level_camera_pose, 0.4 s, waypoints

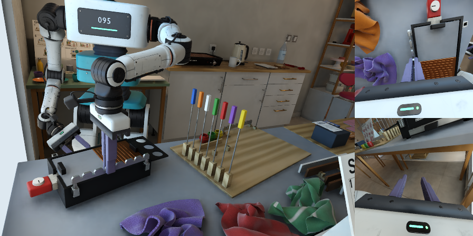R -310 565 828, 84 39 -39, -54 43 -73, 50. L -142 383 527, 0 100 0, -65 1 76, 5. Base. Camera 1241, 4 38 92, 99 -11 0
R423641457584539461446543427050 L465596382500600500435501576005 B500500500

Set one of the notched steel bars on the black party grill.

L465598382501600500436501576000
